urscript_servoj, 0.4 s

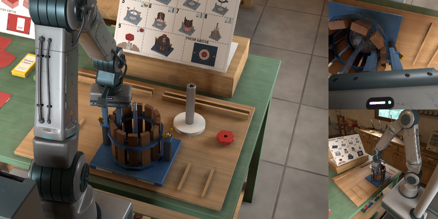R joints -11 14 -7 135 4 31 -15, 403 29 154, 1 1 -100, -26 97 1, 26. Torso joints 545. Base. Camera -614 -482 1186, 71 25 -66, 33 -94 1
servoj([-0.1893, 0.2415, -0.1220, 2.3480, 0.0747, 0.5490, -0.2534])
rq_move(195)
set_torso([0.545])
set_base([0.000, 0.000, 0.0000])

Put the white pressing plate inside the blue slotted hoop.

servoj([-0.1928, 0.2123, -0.1249, 2.3411, 0.0662, 0.5836, -0.2454])
set_base([0.000, 0.000, 0.0002])
